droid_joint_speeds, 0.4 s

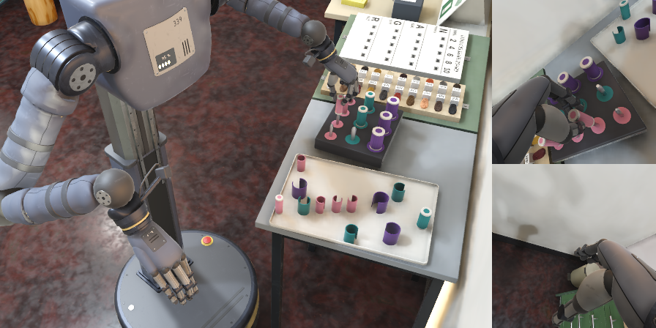R joints -10 40 5 136 31 -84 25, 405 -304 283, 0 0 -100, 100 0 0, 96, tips 15 -12 123, 21 106 124, 4 106 125, -13 107 122, -28 104 102. L joints -53 33 35 116 42 -41 13, 261 502 151, 1 -4 -100, -94 -35 0, 13, tips 14 -30 125, 25 -57 126, 6 -59 125, -10 -43 56, -22 -42 51. Torso joints 916. Base. Camera 946 -647 1234, -48 50 -72, 74 67 -3

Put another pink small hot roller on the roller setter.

[0.00, 0.00, 0.00, 0.00, 0.00, 0.00, 0.00, 0.00, 0.000, 0.000, 0.000, 0.000, 0.000, 0.000, 0.000, 0.000, 0.000, 0.000, 0.000, 0.000, 0.000, 0.000, 0.000, 0.12, -0.03, -0.16, -0.20, -0.06, 0.14, -0.06, 1.00, 0.000, 0.000, 0.000, 0.000, 0.000, 0.000, 0.000, 0.000, 0.000, 0.000, 0.000, 0.000, 0.000, 0.000, 0.000, 0.000, 0.000, 0.000, 0.000]
